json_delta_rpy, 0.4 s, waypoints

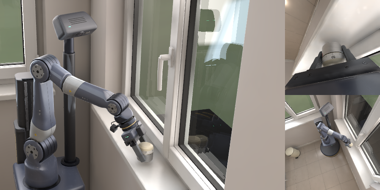R 400 350 36, 33 42 -85, -79 61 -1, 61. Camera 1878 -244 952, -86 33 -39, 34 94 5

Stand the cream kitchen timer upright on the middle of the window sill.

{"arm": {"position": {"x": 2.5, "y": -0.3, "z": -1.1}, "rotation": {"roll": 0.1, "pitch": -0.1, "yaw": 0.0}, "grip": 0.48}}
